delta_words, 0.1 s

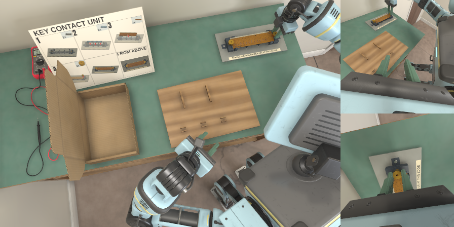R 500 999 637, 0 100 0, 25 0 -97, 22. L 134 782 106, 57 61 55, 69 0 -72, 40. Base. Camera 1049, 1 97 24, 100 -1 0

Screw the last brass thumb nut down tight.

R near 1 cw 26 close 22 L right 0 B500500500
